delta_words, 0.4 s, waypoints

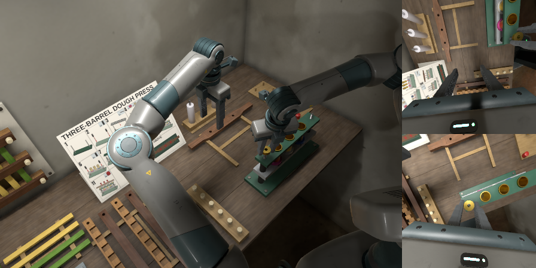R 168 788 621, -4 98 20, 98 0 21, 31. L -8 720 706, 0 100 0, 67 0 -74, 69. Base. Camera 997, -5 75 66, 100 6 0

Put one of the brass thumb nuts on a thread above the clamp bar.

R down 3 close 31 L right 0 tipaway 0
